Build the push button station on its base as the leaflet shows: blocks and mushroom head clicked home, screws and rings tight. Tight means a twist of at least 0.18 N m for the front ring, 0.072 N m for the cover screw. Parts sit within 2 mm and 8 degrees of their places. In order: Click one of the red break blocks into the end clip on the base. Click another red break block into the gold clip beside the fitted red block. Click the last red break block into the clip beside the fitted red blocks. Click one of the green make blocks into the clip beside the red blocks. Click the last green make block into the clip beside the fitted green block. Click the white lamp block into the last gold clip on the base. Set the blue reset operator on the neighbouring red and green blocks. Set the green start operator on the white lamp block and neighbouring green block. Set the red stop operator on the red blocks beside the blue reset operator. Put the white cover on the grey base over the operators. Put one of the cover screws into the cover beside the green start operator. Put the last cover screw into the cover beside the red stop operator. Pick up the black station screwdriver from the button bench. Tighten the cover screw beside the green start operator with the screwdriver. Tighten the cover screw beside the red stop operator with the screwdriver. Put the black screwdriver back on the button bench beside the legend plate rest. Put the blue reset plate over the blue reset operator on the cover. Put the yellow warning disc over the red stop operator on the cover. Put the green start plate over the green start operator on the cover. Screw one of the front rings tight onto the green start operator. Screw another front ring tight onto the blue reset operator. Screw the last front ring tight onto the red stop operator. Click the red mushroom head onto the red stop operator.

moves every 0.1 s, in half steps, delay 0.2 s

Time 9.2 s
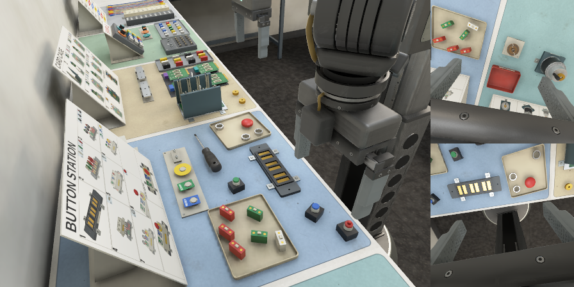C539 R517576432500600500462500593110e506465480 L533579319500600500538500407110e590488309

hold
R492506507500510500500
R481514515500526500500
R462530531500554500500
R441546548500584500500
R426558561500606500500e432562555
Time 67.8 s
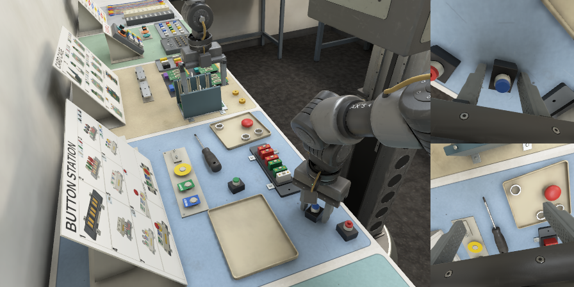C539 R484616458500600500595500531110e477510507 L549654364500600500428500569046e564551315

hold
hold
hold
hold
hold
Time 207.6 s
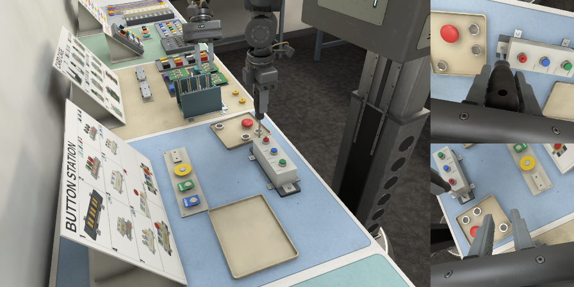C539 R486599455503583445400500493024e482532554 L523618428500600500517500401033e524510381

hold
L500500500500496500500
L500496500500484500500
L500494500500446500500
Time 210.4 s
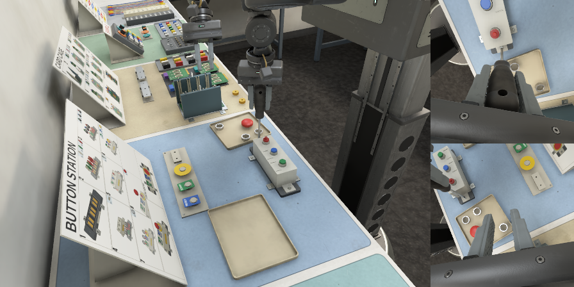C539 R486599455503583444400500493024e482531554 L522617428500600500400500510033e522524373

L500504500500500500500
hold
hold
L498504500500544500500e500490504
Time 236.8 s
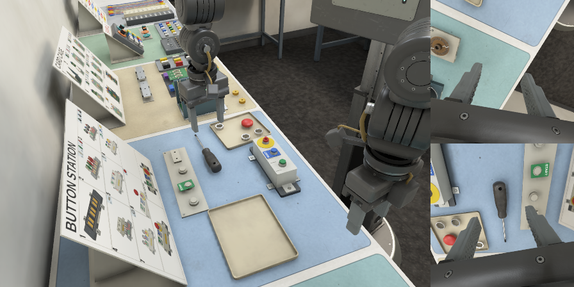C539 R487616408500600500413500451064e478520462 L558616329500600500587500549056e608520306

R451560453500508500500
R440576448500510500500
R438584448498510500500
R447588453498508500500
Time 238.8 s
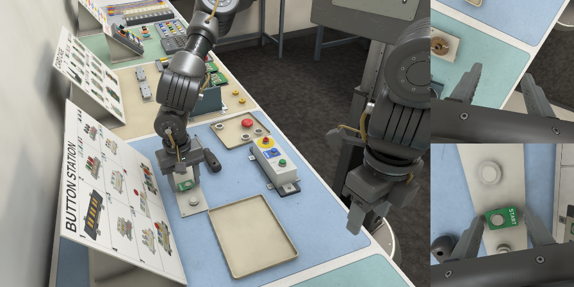C539 R469652391500600500408500460056e496553438 L558616329500600500587500549056e607520306

hold
R500500500500500500500
hold
hold
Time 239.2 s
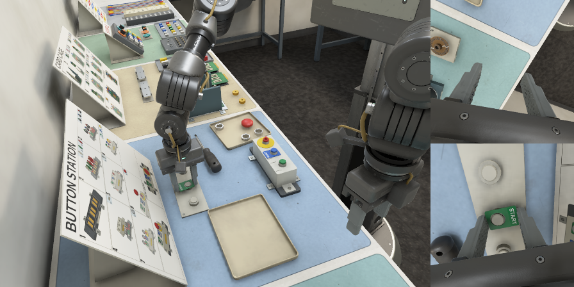C539 R469653391500600499408500460041e495553439 L558616329500600500587500549056e607520306

R500500502500500500494
hold
hold
hold
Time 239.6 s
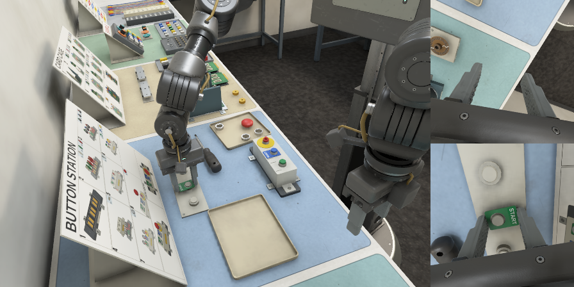C539 R469653391500600500408500460041e496553439 L558616329500600500587500549056e607520306

hold
R500480498
R504456500
R516422501e461428523
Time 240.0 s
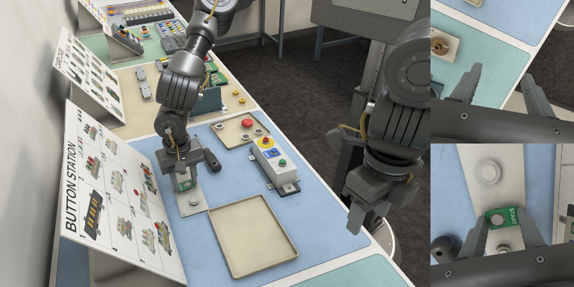C539 R469652391500600500408500460041e496553439 L558616329500600500587500549056e607520306

R538406503500502500500e458414533
R578424505500504500500e466432532
R615462506500504500500e479470521
R635488505502504498500e496492506
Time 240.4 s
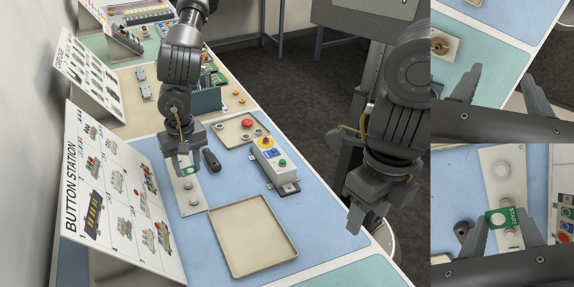C539 R474637391499600499408499461041e489541444 L558616329500600500587500549056e607520306

R637496505502506498500e507500489
R636500503500506498500
R637502505500506500500
R633502505500506500500
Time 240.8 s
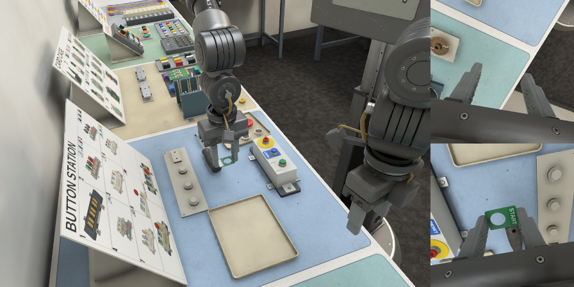C539 R500634392500600500407500464041e487537446 L558616329500600500587500549056e607520306

R627502503500506500500
R596508503
R562512502502502498500
R528510502
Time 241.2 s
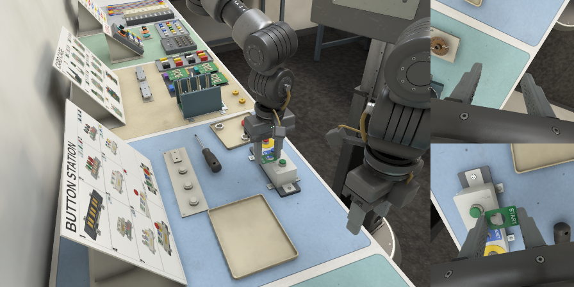C539 R527634394499600499405499468041e493540439 L558616329500600500587500549056e607520306

hold
hold
hold
hold
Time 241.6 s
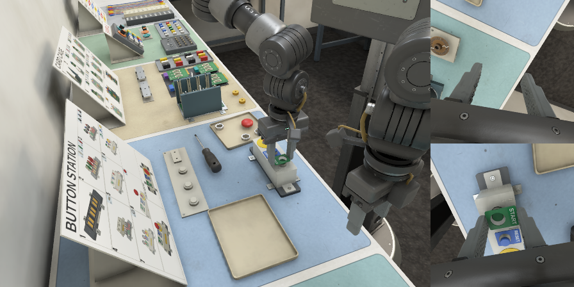C539 R532636394500600500405500469041e496543436 L558616329500600500587500549056e607520306

R502502498
R502508498
R500520498498500500500e504506496
R500528500e504514498
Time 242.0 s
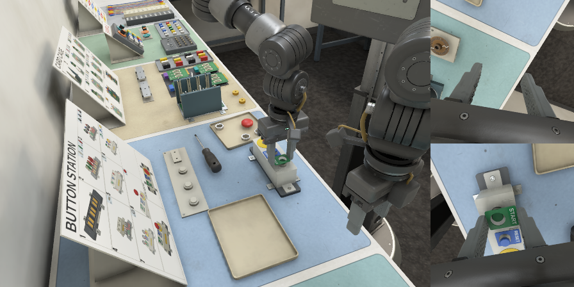C539 R532636394500600500405500469041e496543436 L558616329500600500587500549056e607520306

R500520502
R500508500
hold
hold
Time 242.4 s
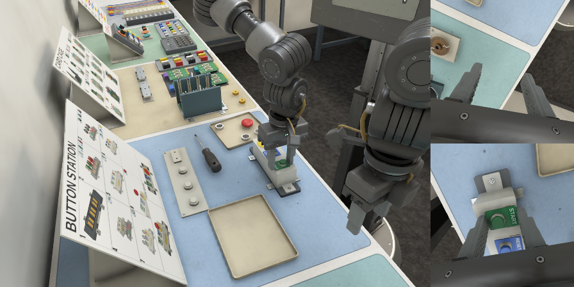C539 R532641394500600499405500469041e497545436 L558616329500600500587500549056e607520306

hold
R500502500500500500515
hold
hold
hold
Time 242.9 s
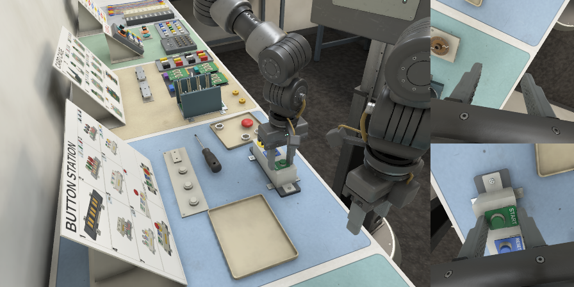C539 R532641393500600499405500469047e497545436 L558616329500600500587500549056e607520306

R502492502
R502472502
R497456510500482500481
R490454527500448500500
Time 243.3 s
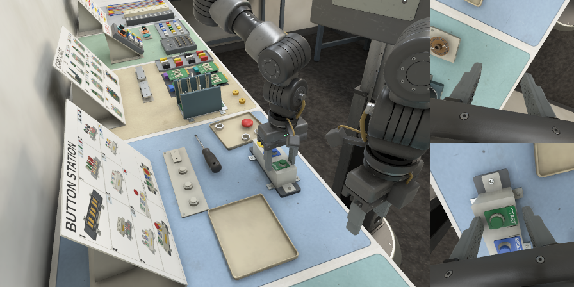C539 R532640394500600499405500469056e497545436 L558616329500600500587500549056e607520306

R481464545500414500500
R478480556500392500500e468456534
R476490562500384502500
R476496562500380502500
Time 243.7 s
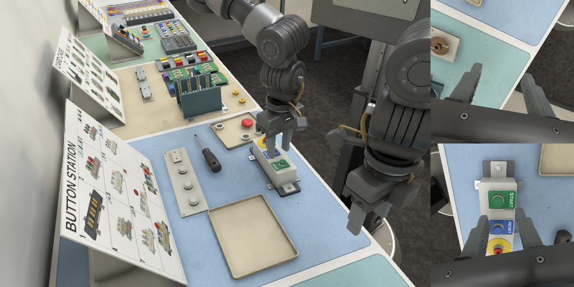C539 R531632398500600499420500440037e493538439 L558616329500600500587500549056e607520306

R478498562500378500500
R478498562502378500500e476474536
R478500562502380500500e474472538
R476500560500380500500
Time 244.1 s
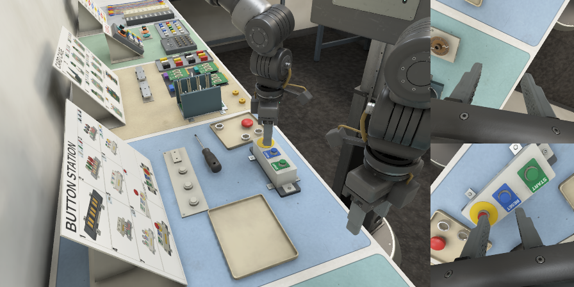C539 R526630411500600499492499400037e486531447 L558616329500600500587500549056e607520306

R476504560500380500500
R476508562500378500500
R476512562500380500500
R478520562500380500500e479504546
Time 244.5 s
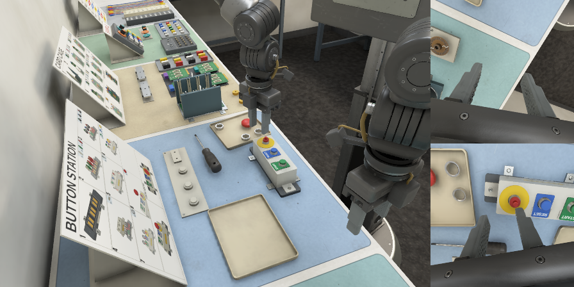C539 R521631423500600500569500428037e481527455 L558616329500600500587500549056e607520306

R478536560500380500500e475532552
R478554556500386500500e474558562
R483562545500408500500e478576562
R490560529500446500500e493574541
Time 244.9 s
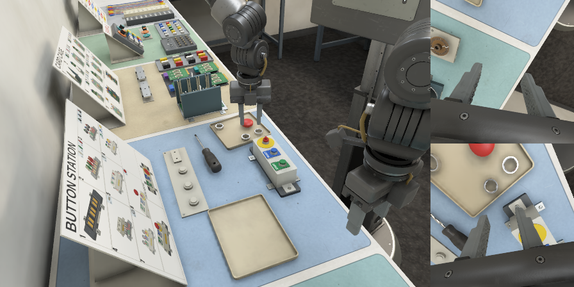C539 R516635435500600500600500504037e476529465 L558616329500600500587500549056e607521306

R497542512500478500500
R498520502
hold
hold
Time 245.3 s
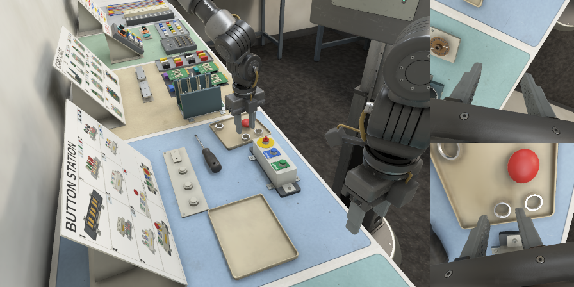C539 R513647442501600500588500547037e474543474 L557615329500600500587500549056e608520306

hold
R500512500
R500526500
R502534500
